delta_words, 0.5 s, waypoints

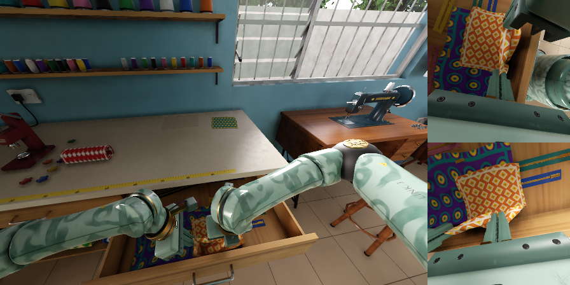R 34 481 198, -3 98 18, 98 0 18, 2. L -70 480 179, 42 90 8, 18 0 -98, 2. Base. Head -10 35. Camera 587, 0 57 82, 100 0 0

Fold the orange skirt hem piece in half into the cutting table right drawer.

R left 4 down 19 away 22 tipaway 0 open 1 L left 6 down 19 away 23 close 2 B500500500 E499500
